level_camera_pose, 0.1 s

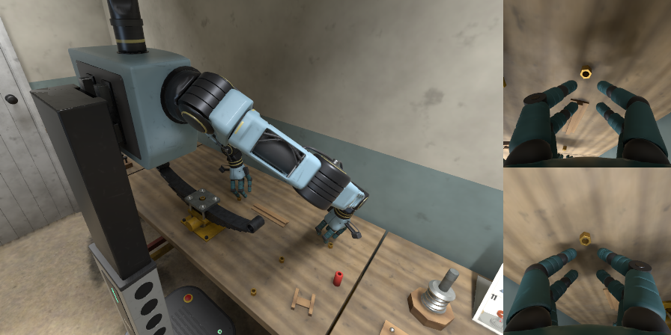R 290 691 668, -14 97 22, -85 0 -52, 28, tips 18 -22 131, 19 22 131, -19 22 131, -19 -22 131. L -23 689 911, 23 97 -10, 41 0 91, 27, tips 18 22 131, 19 -22 131, -19 -22 131, -19 22 131. Base. Camera 740, 1 52 85, 100 -2 0
R572673417486597522415500448028t500500500i500500500m500500500r500500500 L494672478523597490541500591027t500500500i500500500m500500500r500500500 B500500500

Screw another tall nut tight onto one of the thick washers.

R573673417487597521414500448028i500501501
